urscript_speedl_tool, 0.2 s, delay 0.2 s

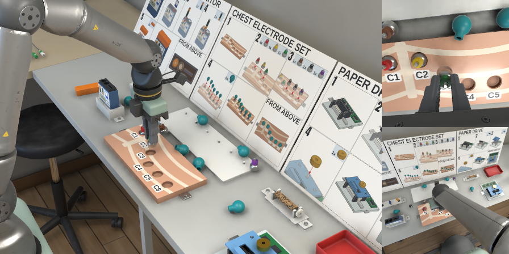R -115 803 1190, 0 100 0, 51 0 -86, 14. Camera 1707, -1 55 84, 100 2 0

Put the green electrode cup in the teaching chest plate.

speedl(in_tool([0.000, 0.000, 0.000, 0.00, 0.00, 0.00]), a=5)
rq_move(254)
